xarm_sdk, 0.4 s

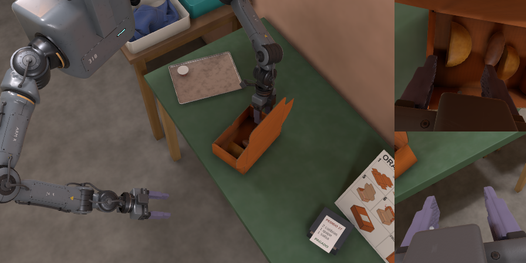R 458 -234 189, 63 60 -50, 69 -72 0, 60. L 510 309 117, 16 -20 -97, -10 -98 19, 59. Base. Camera 980 -588 1618, -36 39 -85, 80 60 -7
right.set_servo_cartesian([457.5, -234.0, 189.3, 179.8, -60.2, 44.2])
right.set_gripper_position(545)
left.set_servo_cartesian([509.9, 309.0, 116.9, 169.1, -10.1, -3.7])
left.set_gripper_position(536)
base.move(0.0, 0.0, 0.0)

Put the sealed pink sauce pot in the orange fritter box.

right.set_servo_cartesian([457.3, -234.3, 189.3, 179.7, -60.1, 44.2])
left.set_servo_cartesian([463.6, 380.2, 129.8, 170.4, -10.3, -11.0])
left.set_gripper_position(672)
base.move(0.1, 0.1, 0.0)
